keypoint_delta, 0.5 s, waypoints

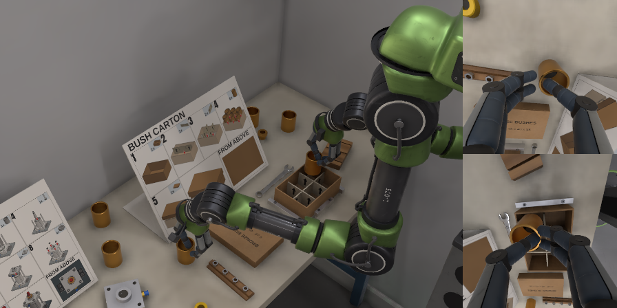R 274 1131 1216, -5 100 5, 74 7 -67, 0, tips 0 -8 144, 12 5 145, -12 4 145. L -79 1184 937, -4 100 3, -77 -5 63, 9, tips 0 13 145, 12 -13 146, -12 -13 146. Base. Camera 1249, 1 68 74, 100 -2 0

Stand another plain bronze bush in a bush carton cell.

R501549501498499501498499501t500519489i500486492m500485492 L500504501507500492492499504t500496500i500507500m500507500 B500500500
